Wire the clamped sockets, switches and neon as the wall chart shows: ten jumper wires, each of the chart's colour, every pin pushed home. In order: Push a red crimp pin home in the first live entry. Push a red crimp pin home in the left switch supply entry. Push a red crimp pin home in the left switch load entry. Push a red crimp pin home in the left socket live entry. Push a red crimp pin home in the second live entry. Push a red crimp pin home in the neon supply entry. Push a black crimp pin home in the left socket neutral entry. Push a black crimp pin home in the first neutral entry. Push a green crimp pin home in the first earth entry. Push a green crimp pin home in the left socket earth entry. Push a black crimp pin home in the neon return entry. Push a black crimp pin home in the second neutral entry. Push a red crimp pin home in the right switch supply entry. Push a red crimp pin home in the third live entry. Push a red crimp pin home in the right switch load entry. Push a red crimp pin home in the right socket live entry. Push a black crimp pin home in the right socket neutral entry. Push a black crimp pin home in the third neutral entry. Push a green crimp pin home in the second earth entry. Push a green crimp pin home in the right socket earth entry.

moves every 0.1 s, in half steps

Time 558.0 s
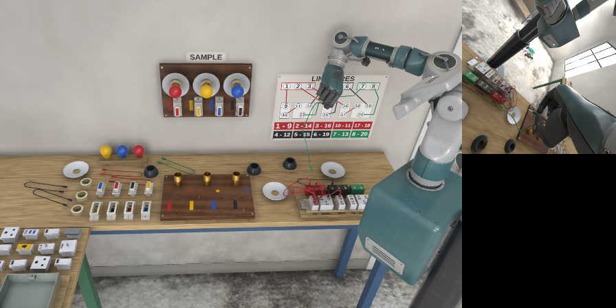C538 R589683548462593503493500400000t517539607i519553609m507546562r490543555l477542550e668635521

R518622513513552561500
R527624496517548556500
R545610471517542542500
R565596451514538528500
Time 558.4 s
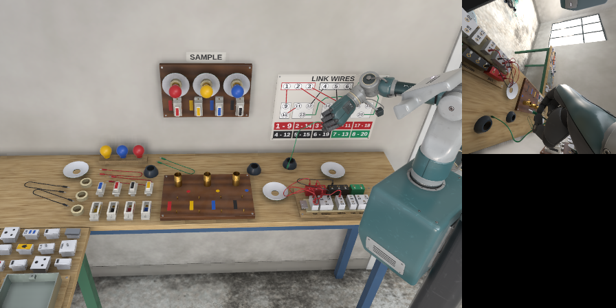C538 R594708550436572528459499409000t517539607i519553609m507546562r490543555l477542550e697656512

R573588437513532518500
R574586433510528513500t504524481i506476479
R570586434509526511500t503521485i505479483m500500498r500501499l500500499e573536406
R569586439507526510500t503517489i504483488r500501498e557518413
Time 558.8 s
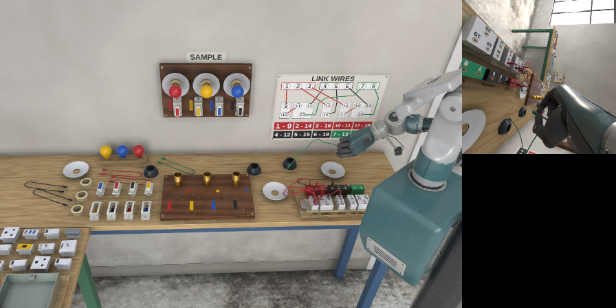C538 R608723540437563546441500419000t517539607i519553609m507546562r490543555l477542550e716667492

R562578446507524507500t502514491i503485490m500500499r500501499e542504429
R551564454506520506500i503485489m500500501l501500500e526502447
R535548467504514504500t503517489i504482487r500500501l501500501e518500465
R524534479504510501500t502515491i503485489e510500479
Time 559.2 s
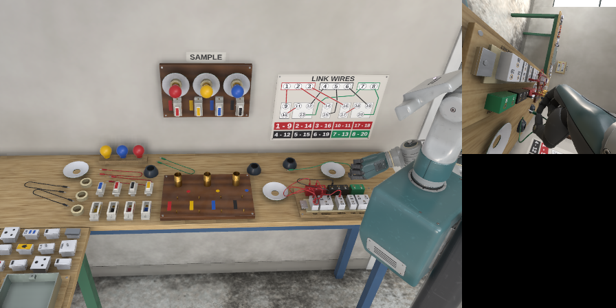C538 R622740529443557559428499431000t517539607i519553609m507546562r490544555l478542550e723668480

R511518489
hold
hold
hold
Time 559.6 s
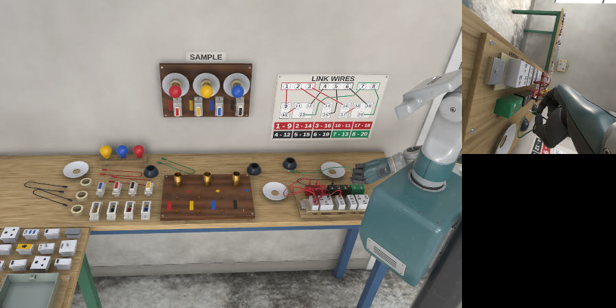C538 R623742528444556561427500432000t517539607i519553609m507546562r490544555l478542550e724668479

hold
hold
hold
hold
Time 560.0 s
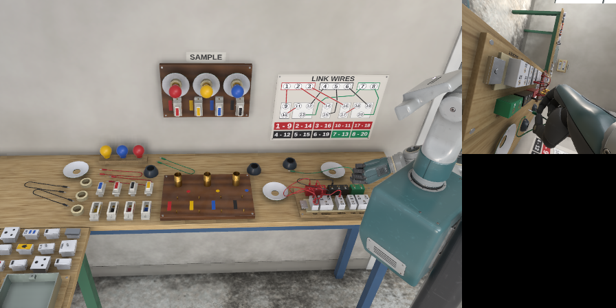C538 R623742528444556561427500432000t517539607i519553609m507546562r490544555l478542550e723668479

hold
hold
hold
hold
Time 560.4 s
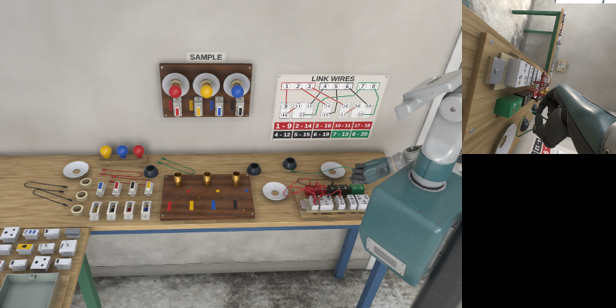C538 R623742528444556561427500432000t517539607i519553609m507546562r490544555l478542550e723668479

hold
hold
hold
hold
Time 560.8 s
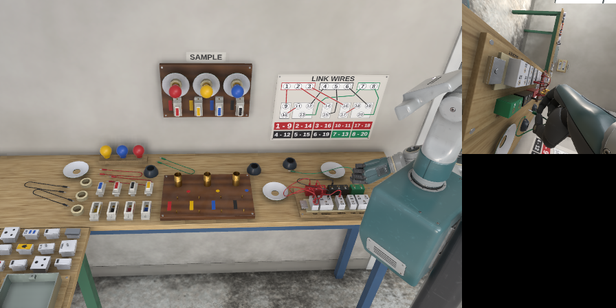C538 R623742528444556561427500432000t517539607i519553609m507546562r490544555l478542550e723668479

hold
hold
hold
hold
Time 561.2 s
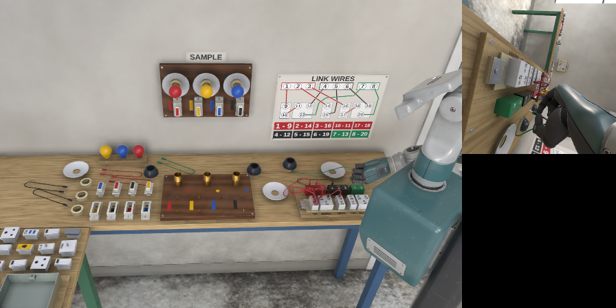C538 R623742528444556561427500432000t517539607i519553609m507546562r490544555l478542550e723668479

hold
hold
hold
hold
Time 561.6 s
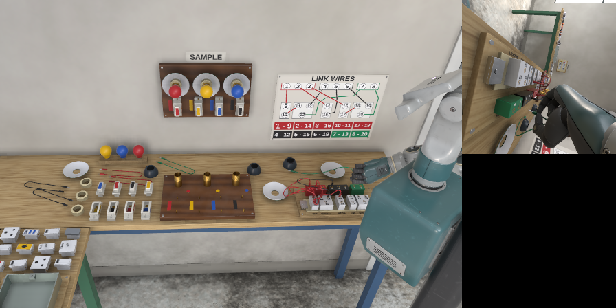C538 R623742528444556561427500432000t517539607i519553609m507546562r490544555l478542550e723668479

hold
hold
hold
hold
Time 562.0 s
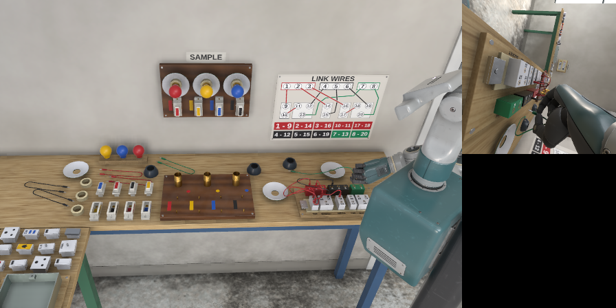C538 R623742528444556561427500432000t517539607i519553609m507546562r490544555l478542550e723668479

hold
hold
hold
hold
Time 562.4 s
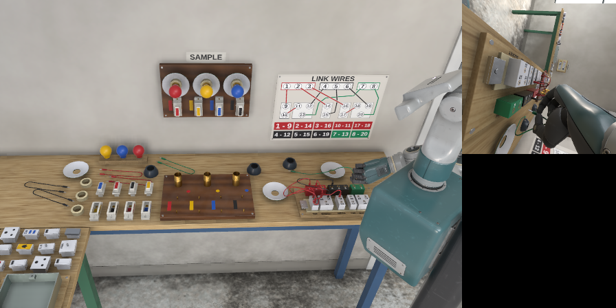C538 R623742528444556561427500432000t517539607i519553609m507546562r490544555l478542550e723668479

hold
hold
hold
hold
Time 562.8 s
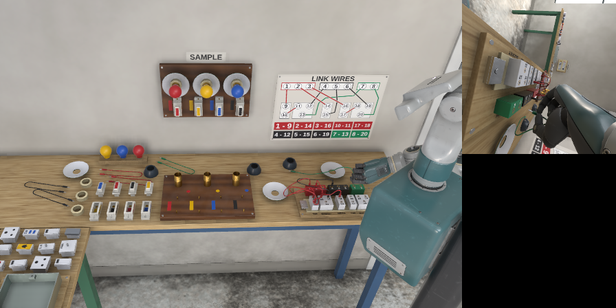C538 R623742528444556561427500432000t517539607i519553609m507546562r490544555l478542550e723668479

hold
hold
hold
hold
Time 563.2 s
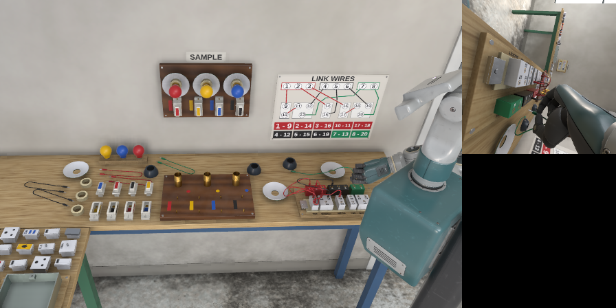C538 R623742528444556561427500432000t517539607i519553609m507546562r490544555l478542550e723668479

hold
hold
hold
hold
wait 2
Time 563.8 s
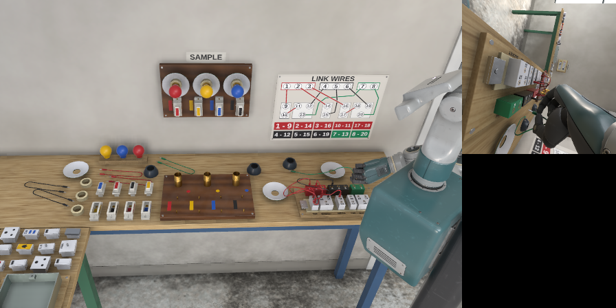C538 R623742528444556561427500432000t517539607i519553609m507546562r490544555l478542550e723668479

hold
hold
hold
hold
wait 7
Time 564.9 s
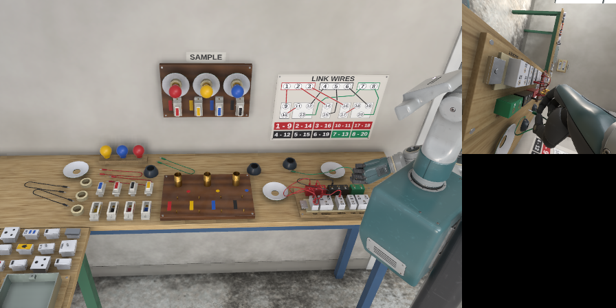C538 R623742528444556561427500432000t517539607i519553609m507546562r490544555l478542550e723668479

hold
hold
hold
hold
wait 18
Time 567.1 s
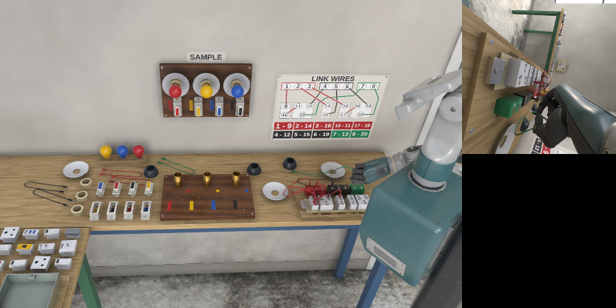C538 R623742528444556561427500432000t517539607i519553610m507546562r490544555l478542550e723668479

hold
hold
hold
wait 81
R508498494
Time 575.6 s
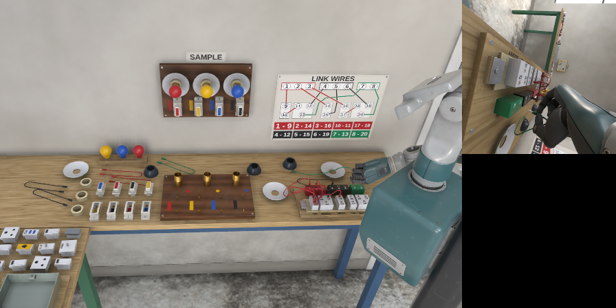C538 R623742528444556561427500432000t517539607i519553610m507546562r490544555l478542550e723668479

R520498491
R531500486
R534500483
R528498486
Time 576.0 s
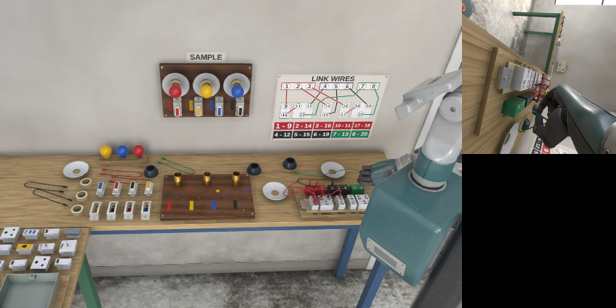C538 R629742526444556561427500432000t517539607i519553610m507546562r490544555l478542550e726667473

R517498491
R499500499
R480500506
R466500512
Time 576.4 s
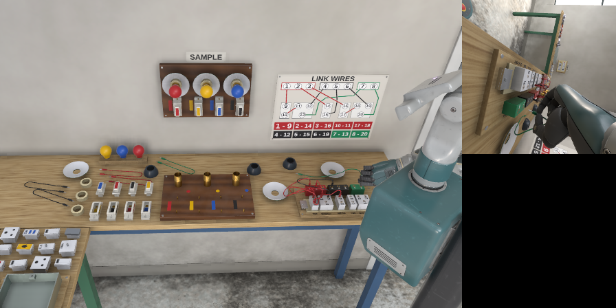C538 R629742526444556561427500432000t517539607i519553610m507546562r490544555l478542550e726667472

R462500513
R469500512
R479498507
hold
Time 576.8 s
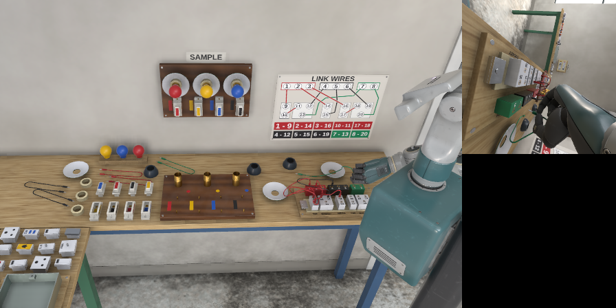C538 R623742528444556561427500432000t517539607i519553610m507546562r490544555l478542550e723667479

R496498499
hold
hold
hold
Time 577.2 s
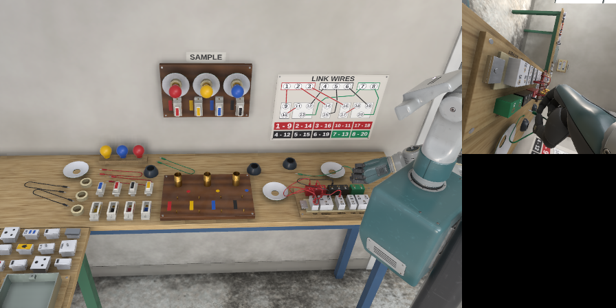C538 R623742528444556561427500432000t517539607i519553610m507546562r490544555l478542550e723668479

hold
hold
hold
hold
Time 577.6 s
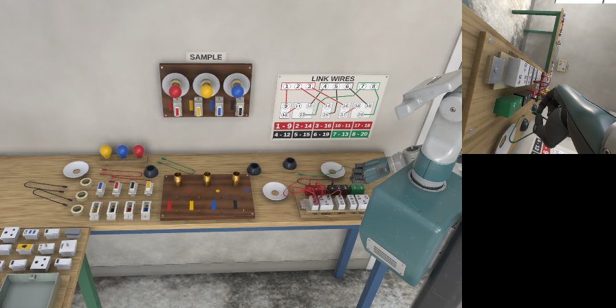C538 R623742528444556561427500432000t517539607i519553610m507546562r490544555l478542550e723668479

hold
hold
hold
hold
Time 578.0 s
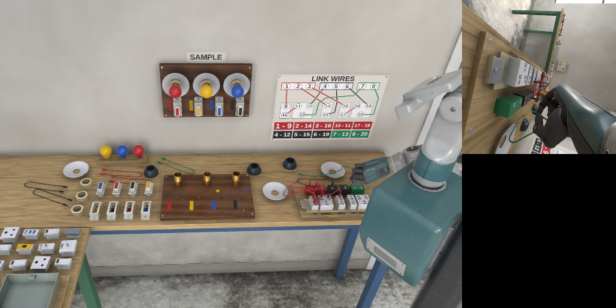C538 R623742528444556561427500432000t517539607i519553610m507546562r490544555l478542550e723668479

hold
hold
hold
hold
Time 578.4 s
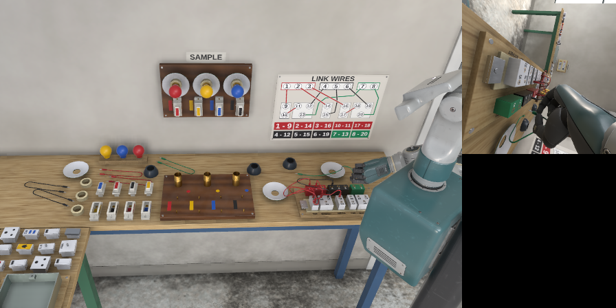C538 R623742528444556561427500432000t517539607i519553610m507546562r490544555l478542550e723668479

hold
hold
hold
hold
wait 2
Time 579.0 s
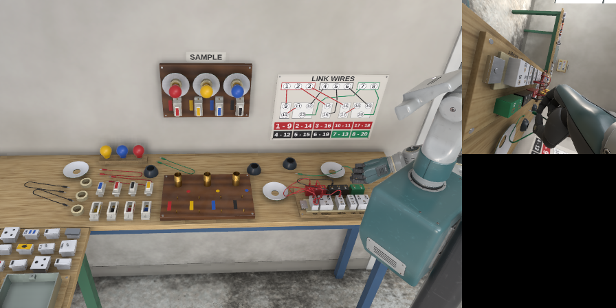C538 R623742528444556561427500432000t517539607i519553610m507546562r490544555l478542550e723668479

hold
hold
hold
hold
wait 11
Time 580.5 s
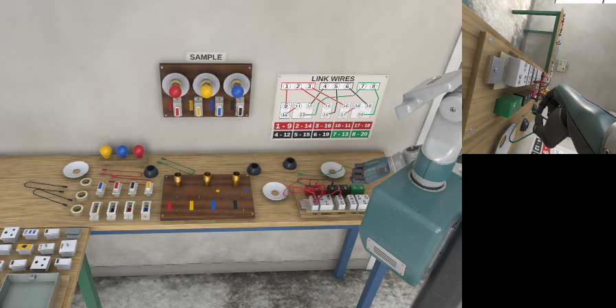C538 R623742528444556561427500432000t516539607i519553610m507546562r490544555l478542550e723668479

hold
hold
hold
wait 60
R501500496506500506500
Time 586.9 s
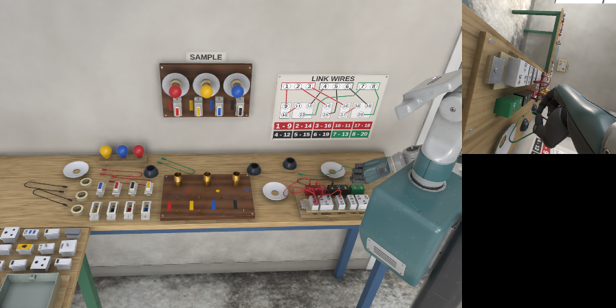C538 R623742528444556561427500432000t516539607i519553610m507546562r490544555l478542550e723668479

R503502494511500514500
R506504491519500521500e511540463
R504506487521500524500e504524482
R506508489520500522500e494490517
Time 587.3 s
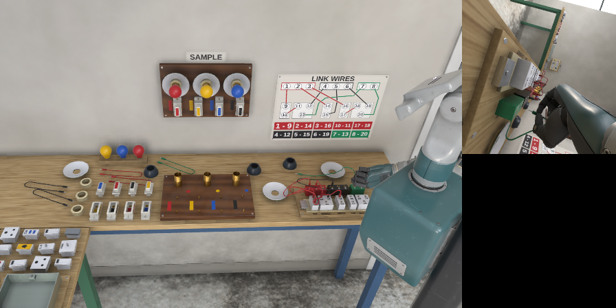C538 R624743527437538567427497432000t516539607i519553610m507546562r490544555l478542550e725673474

R504508493520500520500e482464552
R503510497517500517500e475466562
R501510499516502515500e472478560
R504510499514502511500e473488550
